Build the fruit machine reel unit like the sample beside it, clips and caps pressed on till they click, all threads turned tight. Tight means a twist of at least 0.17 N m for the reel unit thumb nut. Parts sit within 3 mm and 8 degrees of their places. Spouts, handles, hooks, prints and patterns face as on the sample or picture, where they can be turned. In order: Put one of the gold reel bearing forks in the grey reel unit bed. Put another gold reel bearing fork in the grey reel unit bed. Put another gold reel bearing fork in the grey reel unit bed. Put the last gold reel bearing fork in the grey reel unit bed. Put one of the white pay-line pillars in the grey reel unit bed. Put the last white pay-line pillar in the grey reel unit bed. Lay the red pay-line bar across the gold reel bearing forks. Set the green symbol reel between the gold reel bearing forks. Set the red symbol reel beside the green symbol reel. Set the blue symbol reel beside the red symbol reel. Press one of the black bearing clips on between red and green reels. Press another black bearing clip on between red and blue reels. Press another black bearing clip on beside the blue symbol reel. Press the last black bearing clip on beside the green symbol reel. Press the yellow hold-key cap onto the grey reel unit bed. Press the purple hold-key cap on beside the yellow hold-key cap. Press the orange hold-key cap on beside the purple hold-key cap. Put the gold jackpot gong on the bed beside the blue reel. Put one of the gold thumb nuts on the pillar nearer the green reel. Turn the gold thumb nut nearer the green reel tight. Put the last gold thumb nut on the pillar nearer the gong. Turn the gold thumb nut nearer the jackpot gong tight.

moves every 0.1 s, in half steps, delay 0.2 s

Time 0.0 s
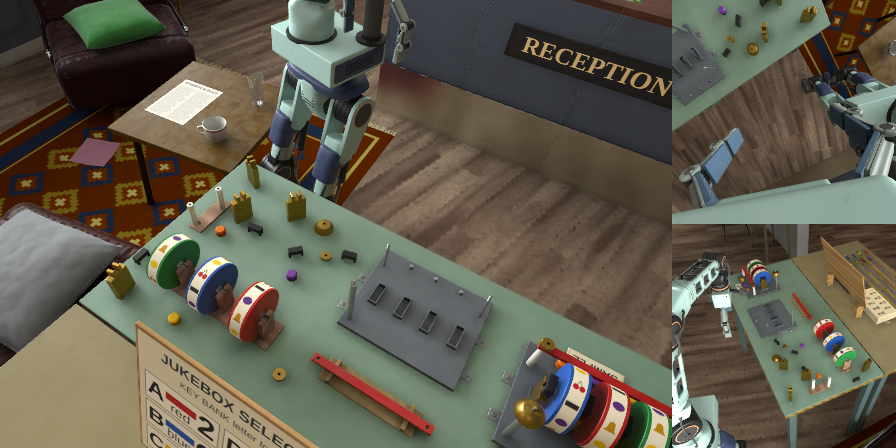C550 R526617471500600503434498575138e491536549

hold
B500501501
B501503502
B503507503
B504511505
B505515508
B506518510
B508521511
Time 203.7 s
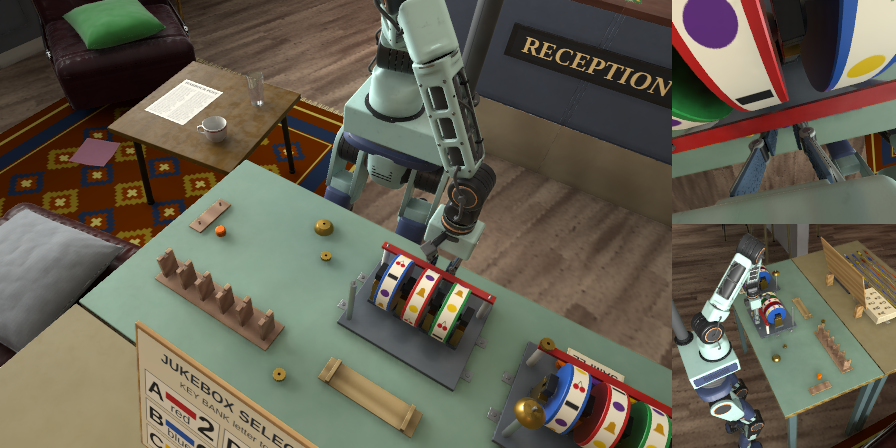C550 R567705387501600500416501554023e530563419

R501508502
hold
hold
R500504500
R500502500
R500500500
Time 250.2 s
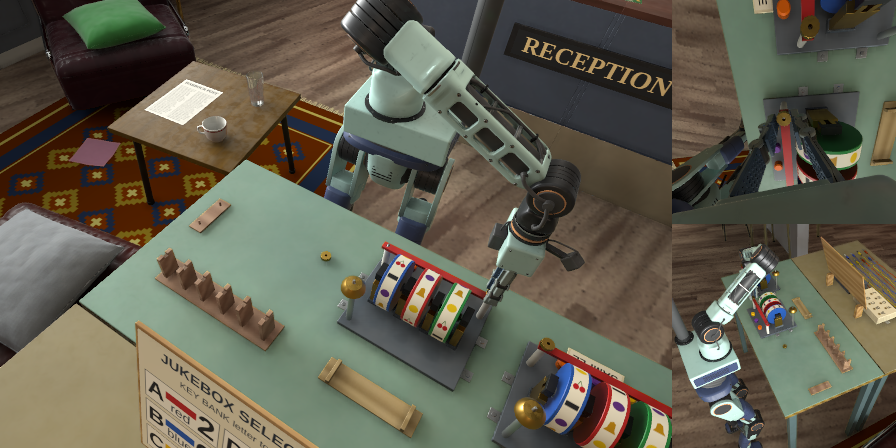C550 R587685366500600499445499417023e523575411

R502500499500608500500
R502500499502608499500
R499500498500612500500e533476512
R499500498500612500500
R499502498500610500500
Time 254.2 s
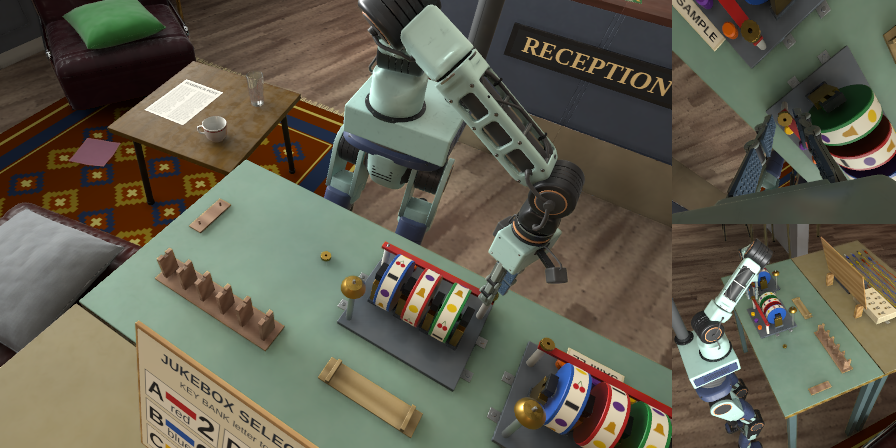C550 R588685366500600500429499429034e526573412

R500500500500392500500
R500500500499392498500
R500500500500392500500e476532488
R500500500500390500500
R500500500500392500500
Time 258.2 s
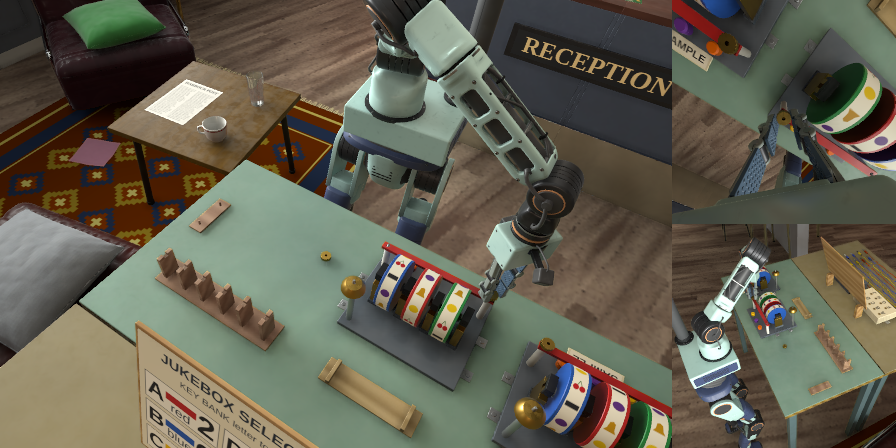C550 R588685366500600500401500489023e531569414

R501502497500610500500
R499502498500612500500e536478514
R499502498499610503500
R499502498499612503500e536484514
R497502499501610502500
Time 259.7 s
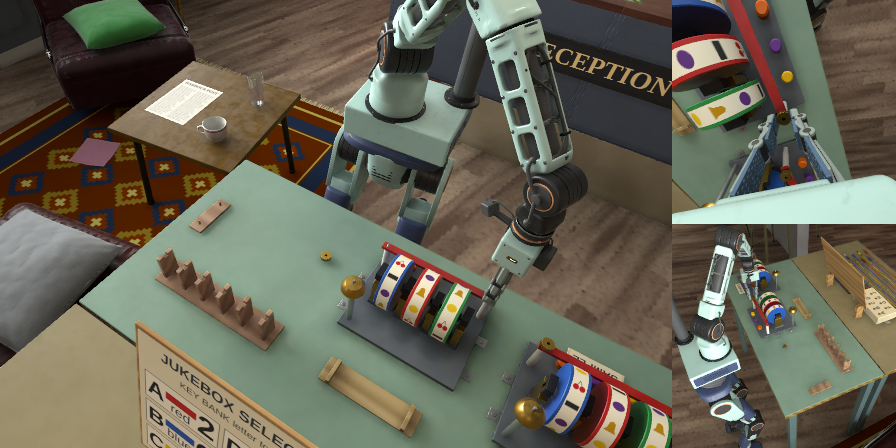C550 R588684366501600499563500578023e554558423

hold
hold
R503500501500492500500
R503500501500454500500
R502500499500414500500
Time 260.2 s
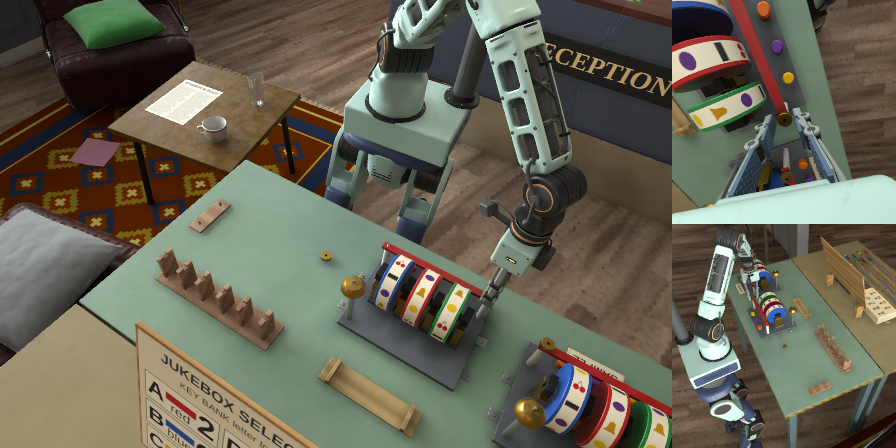C550 R588685366500600499561501579033e553558423

R502500499502394499500
R500500500502390499500
R500500500500390500500e462512485
R500500500499392498500
R500500500499390498500
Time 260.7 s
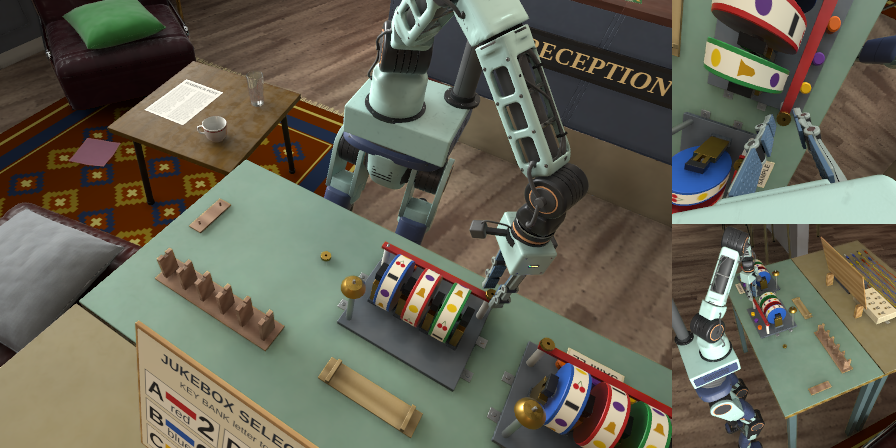C550 R588685366499600500474500597033e546560420

R500500500500390500500
R502500499500392500500e464520485
R502500499500390500500
R500500500500390500500
R501500502502390499500
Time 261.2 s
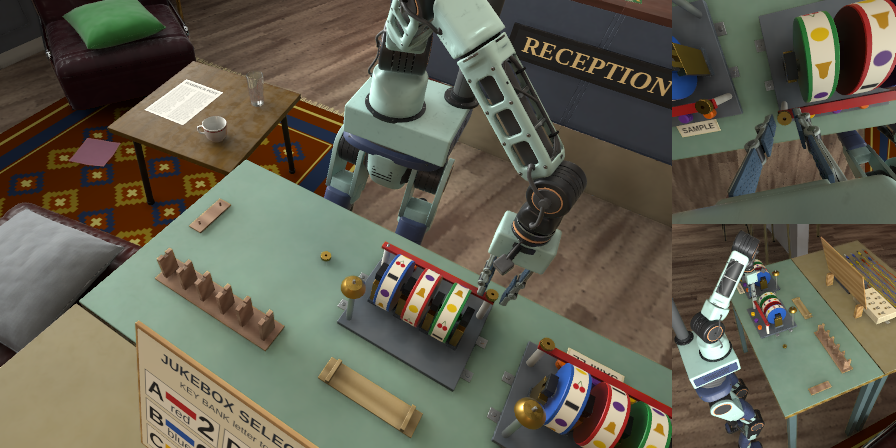C550 R588685366500600499404500529033e536565416

R500500500502390499500e461528483
R499500498500390500500
R500500500499392498500
R501500502500392500500e469530487
R500500500500392500500
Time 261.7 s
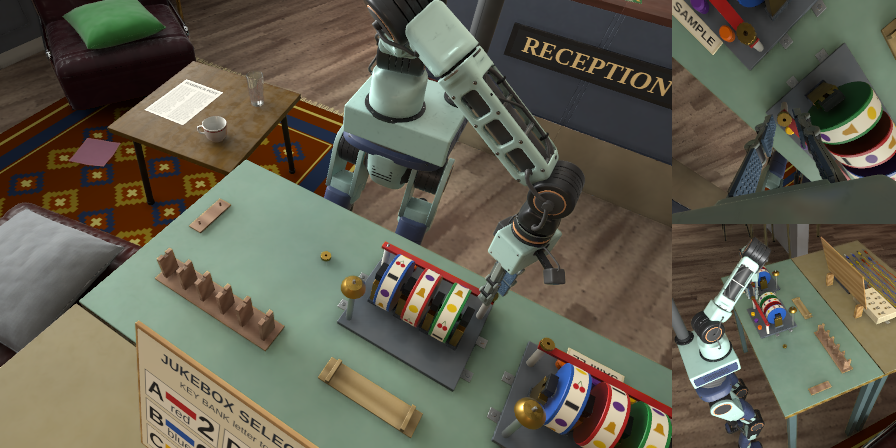C550 R588685366500600500426500433033e528571413

R502500499500394500500
R500500500500394500500e473530487
R500500500499390498500
R499502498499392498500
R500500500500390500500e480534489
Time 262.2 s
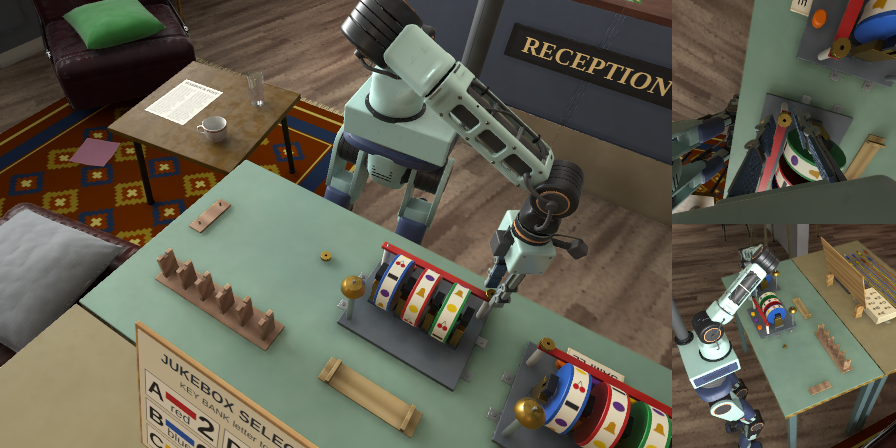C550 R588685366500600500517500402033e520580409

R502500499498392501500
R500500500498390501500
R501500502500390500500e484530492
R501500502500390500500
R499500498499392498500e484532492
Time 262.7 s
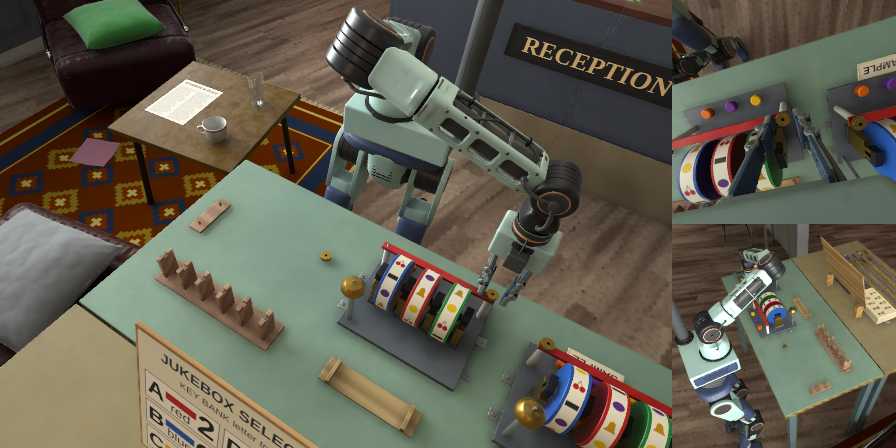C550 R588685366500600500593500464033e515588407

R500500500500398500500
R500502500500438500500
R502500499500476500500
R500500500
R500500500500500500467
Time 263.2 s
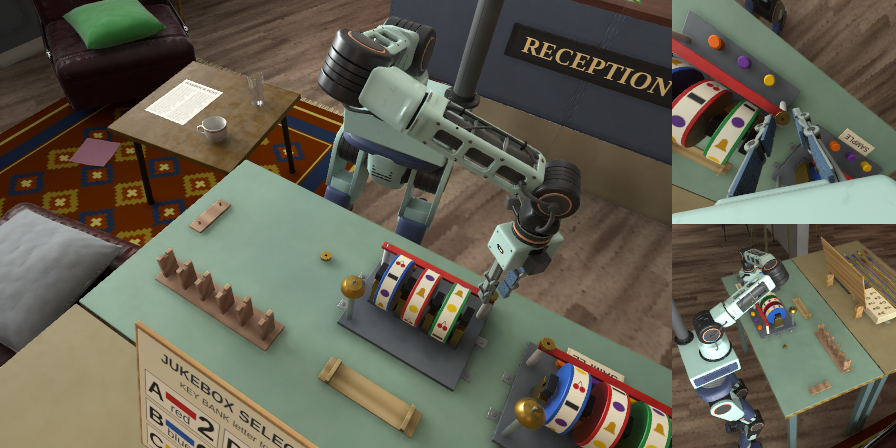C550 R588685366500600500595500532033e513593405

hold
hold
hold
hold
hold
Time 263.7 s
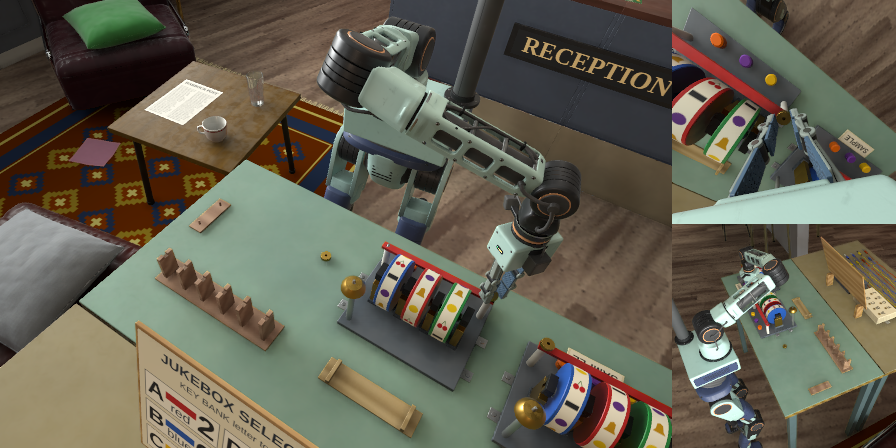C550 R587685366500600500595500532024e513593405

R503500501500508500500
R503500501500544500500e503496501
R503500501500582500500
R503500503500602500500
R503500503500606500500e514472507
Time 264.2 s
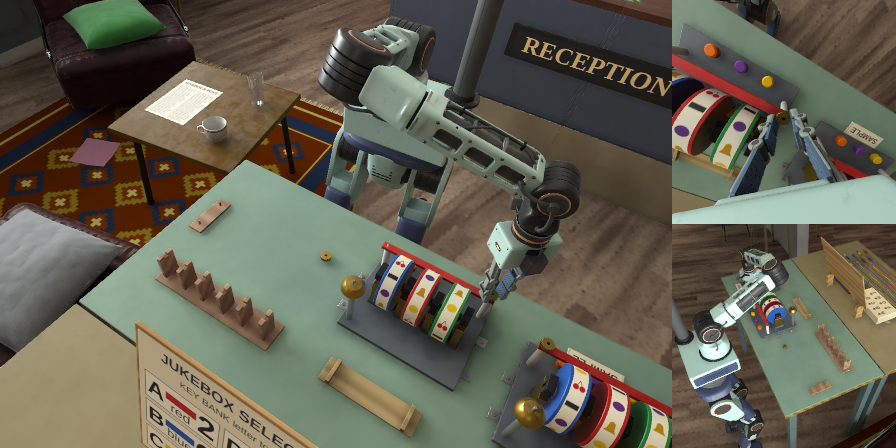C550 R587685366500600500600500502024e513591406

R505500502500604500500
R505500502500604500500
R505500502500606500500e518472508
R505500502502606499500
R505500502502606499500
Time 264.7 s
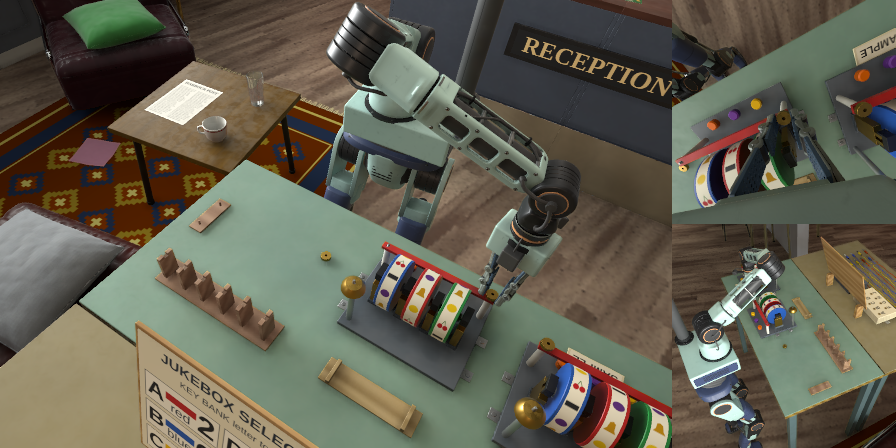C550 R587685366499600499558500419024e517583408

R506500500502606499500e523472510
R506500500500606500500
R506500500500604500500e525474509
R506500500500606500500
R506500500499604498500
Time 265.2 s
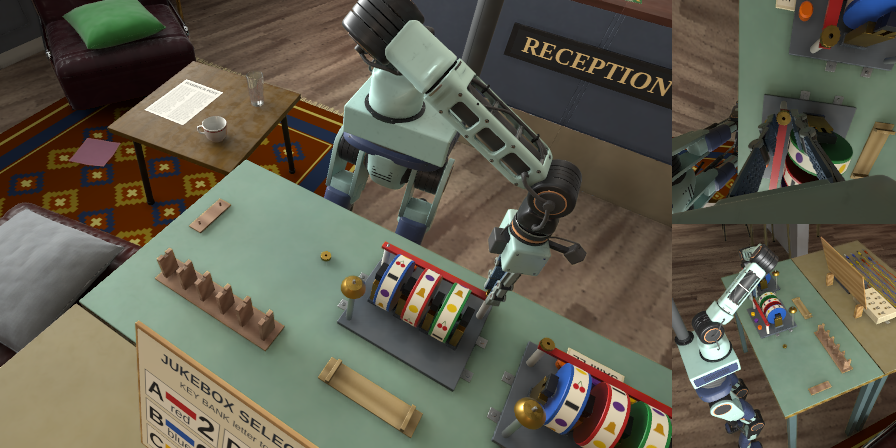C550 R587685366499600500465499406024e524576411

R506500498499606498500
R506500498500604500500e526478511
R504500498500606500500
R504500498500604500500
R503500497500606500500
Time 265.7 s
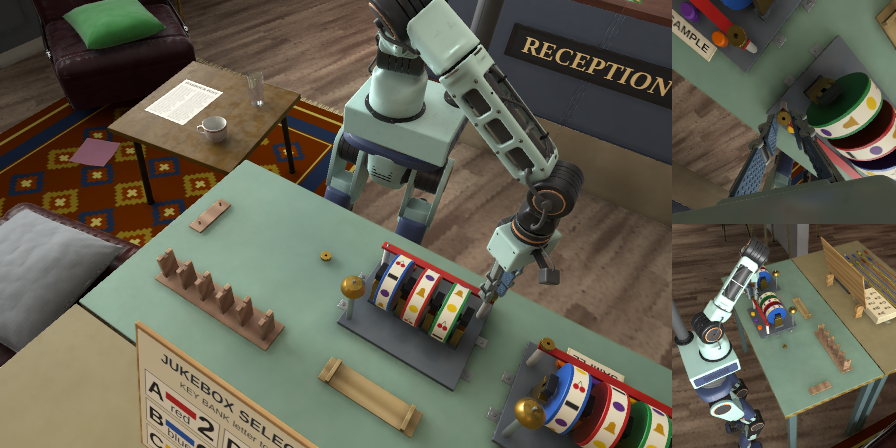C550 R588685366499600500403499475024e531569414

R503500497498606501500e531478513
R501500497498604501500
R501502497500606500500
R501502497500606500500
R499502498499606503500e533484512
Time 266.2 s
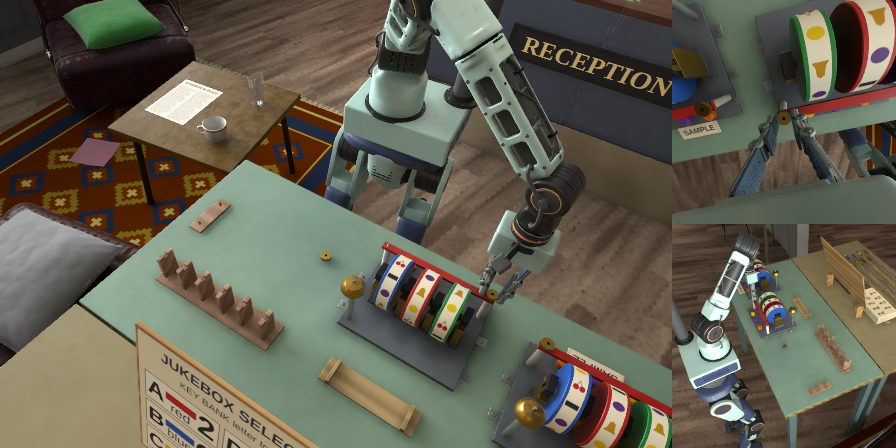C550 R588685366500600500425500566024e540563418

R499502498499602503500
R499502498501598502500
R497502499500562500500
hold
hold
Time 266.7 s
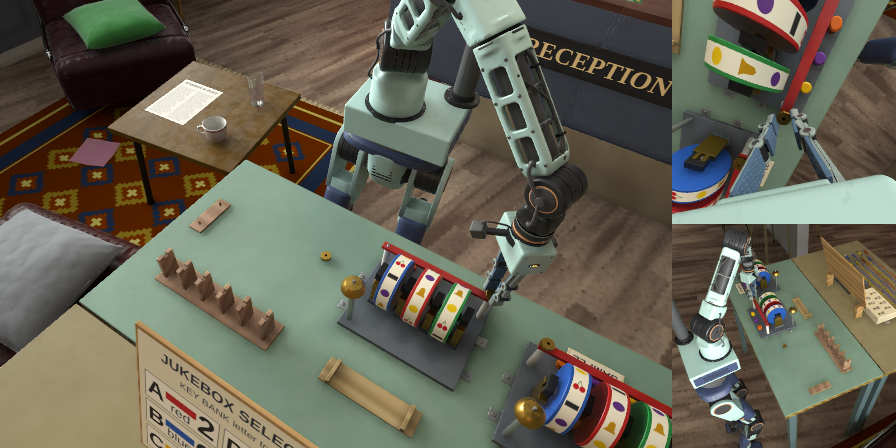C550 R588685366500600500500500600024e548559421

hold
R498500501500520500500
R500500500501538502500
R500500500501530502500
hold
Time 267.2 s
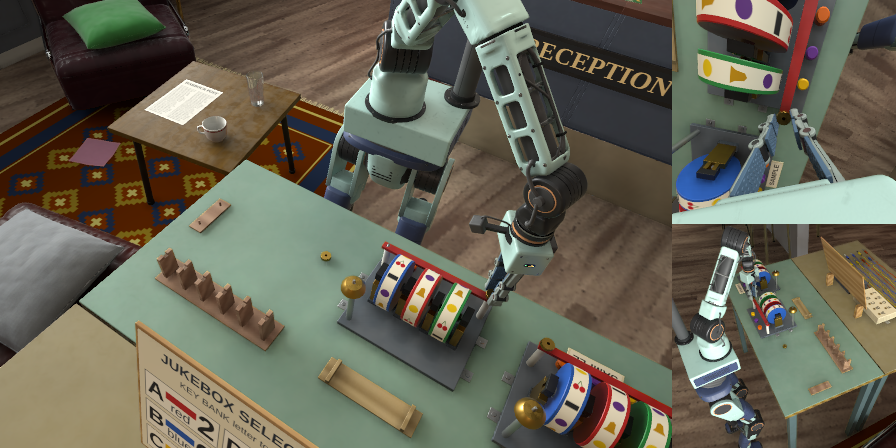C550 R588685366500600500515500599024e549559421

hold
R498500501500500500510
R498500501500500500509
hold
hold
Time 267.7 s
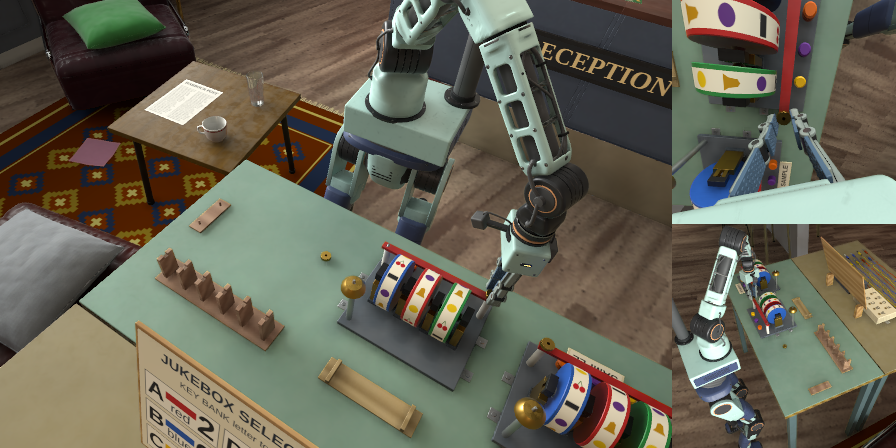C550 R588685366500600500521500598030e550559422

R502500499500492500500
R502500499500454500500
R500500500500414500500e469512487
R500500500500394500500
R500500500499392498500
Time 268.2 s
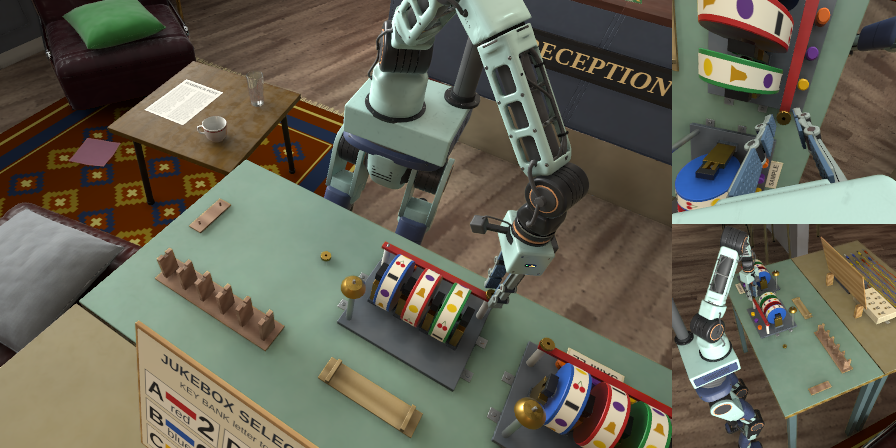C550 R588685366500600500487500599033e547560420

R503500501500390500500
R500502500500390500500e463520483
R501500497500392500500
R500500500502392499500
R500500500502390499500
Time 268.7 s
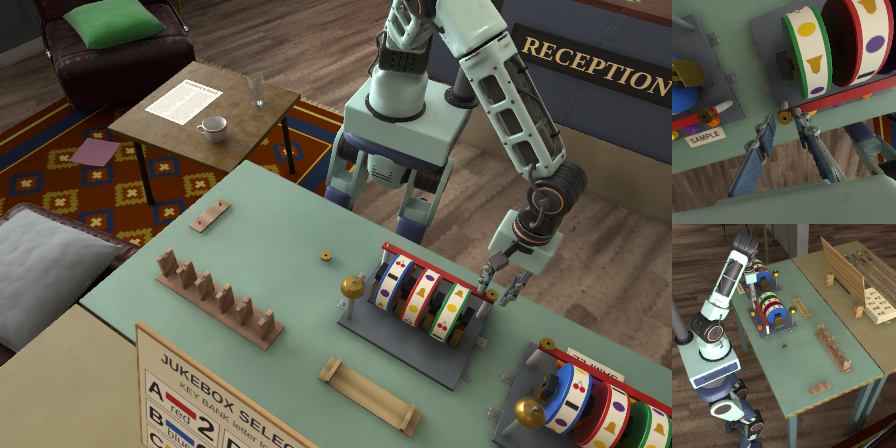C550 R588685366500600499409500542033e537564416

R500500500499390498500e462526485
R500500500499392498500
R500500500500390500500
R502500499500390500500e471530486
R502500499500390500500
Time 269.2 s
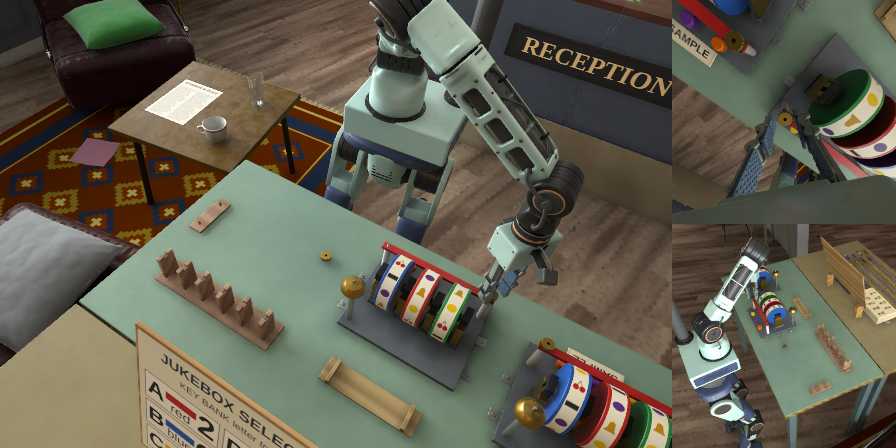C550 R588685366500600500417500444033e529571413

R500500500500390500500e469532487
R500500500500390500500
R500500500500392500500
R500500500499392498500e474532489
R500500500499390498500
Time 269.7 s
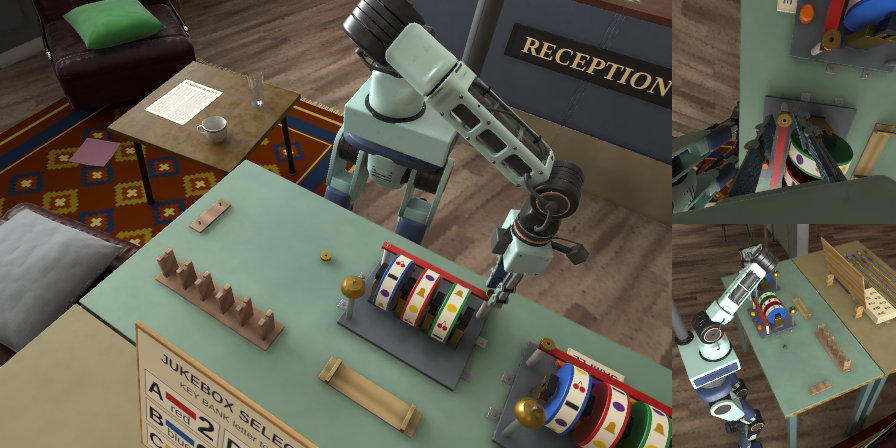C550 R588684366500600500504500400033e521579409

R500502500498390501500
R500500500498392501500e483532490
R501500502500392500500
R500500500500392500500
R502500499500392500500e486528493
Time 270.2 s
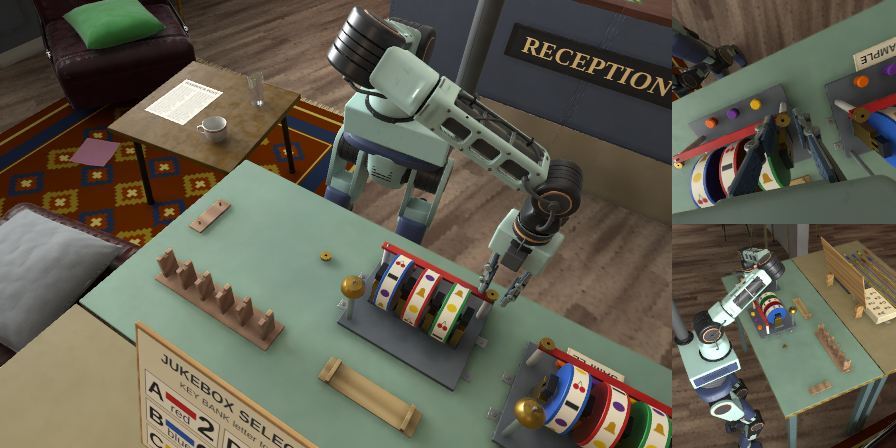C550 R588685366500600500588500452033e515587407

R500500500500392500500
R499500498499396498500e486530493
R500500500500436500500
R501502502500476500500
hold
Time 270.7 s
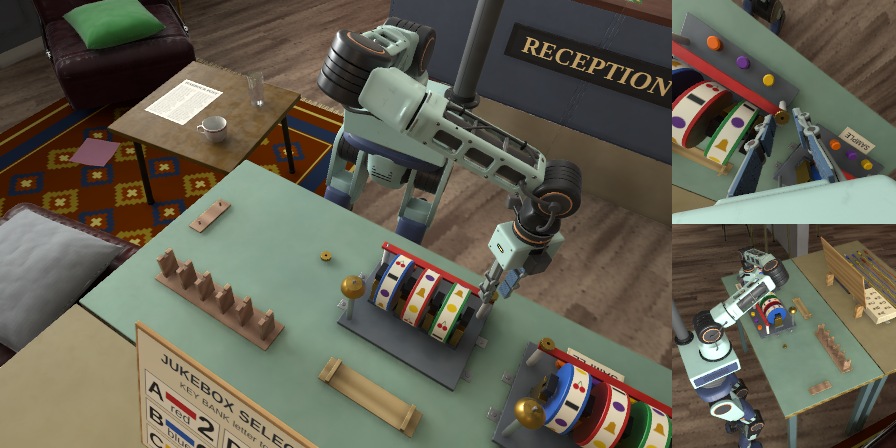C550 R588685366500600500593500537033e512594405

R500500500500500500467
hold
hold
hold
hold
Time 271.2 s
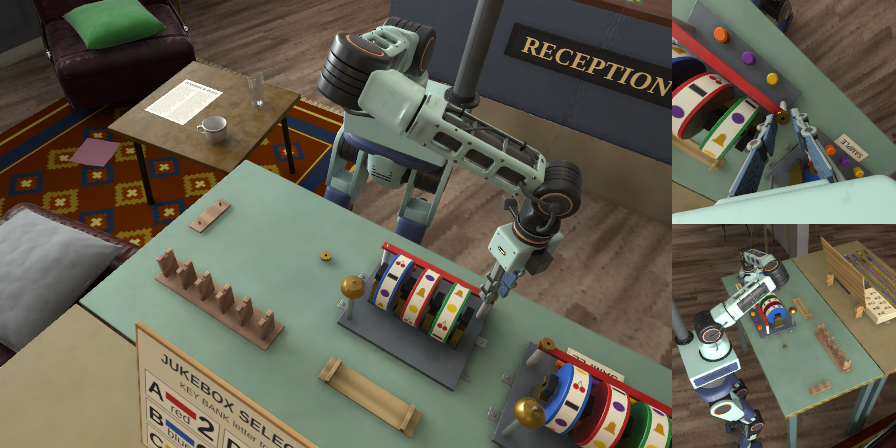C550 R588685366499600500592501539024e512594405

hold
R504500500499508498500
R504500500499544498500
R505500502500582500500e509480505
R505500502500600500500
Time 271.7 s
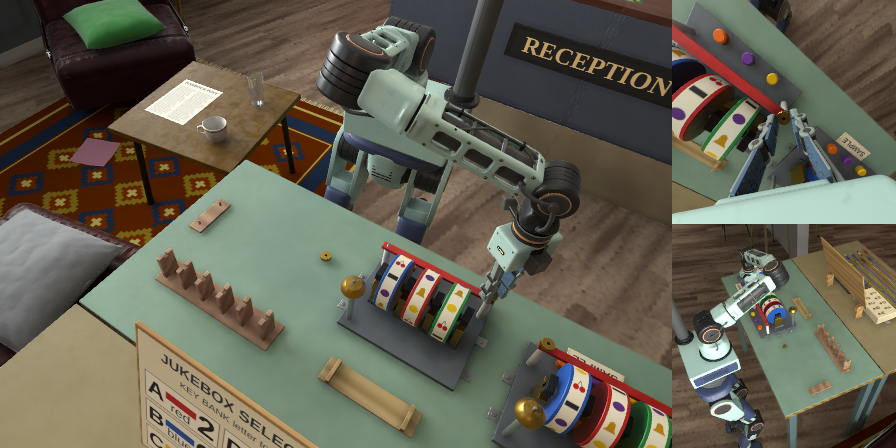C550 R587685366500600499596501526023e513593405

R505500502500606500500e513476506
R505500502502606499500
R507500501502604499500
R507500501500606500500e518470508
R507500501500604500500
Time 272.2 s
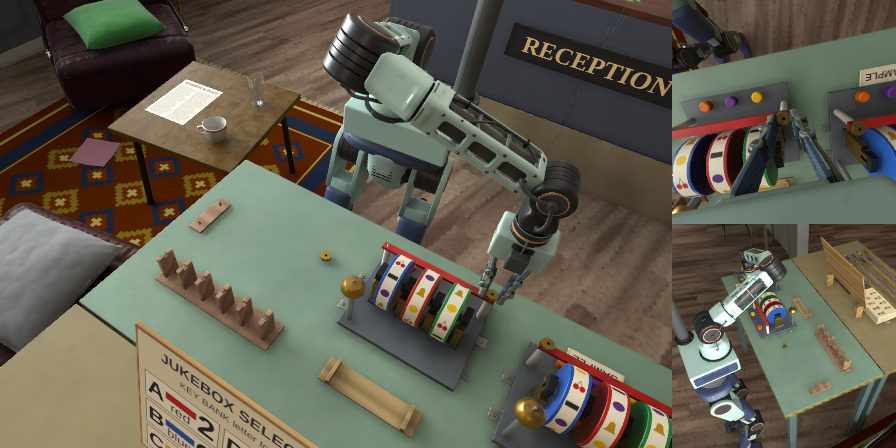C550 R587685366500600500577500436023e516586407

R507500501502608499500
R507500501501604497500e521474509
R509500501499606498500
R508500499500604500500e525474509
R508500499500606500500e525474509
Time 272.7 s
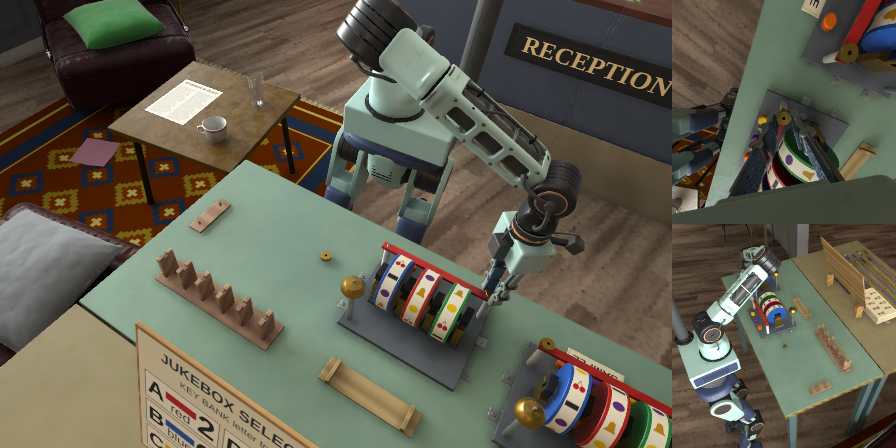C550 R587685366499600500492500400023e521578410

R508500499499608498500e526472511
R506500498499608498500e527470513
R501500502500608500500
R502500504500608500500
R502500504500608500500e529476514
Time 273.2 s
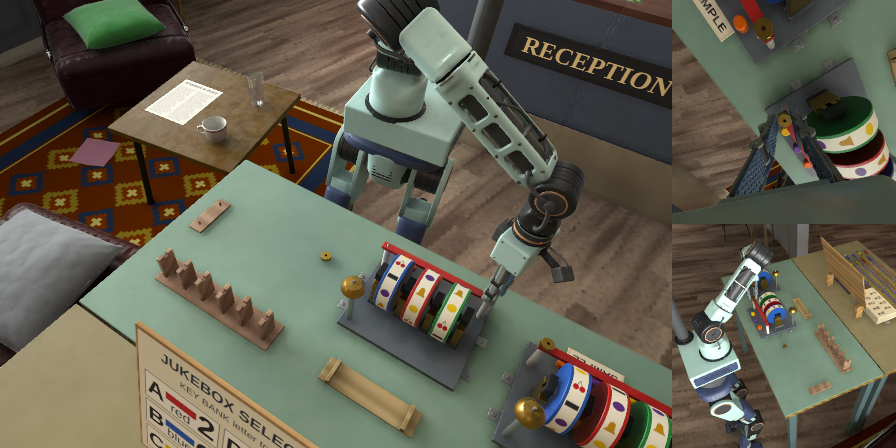C550 R588685365500600499413499450023e529571413

R503500503502610499500
R503500503502606499500
R503500501500608500500
R503500501500610500500e534480514
R504500500500608500500
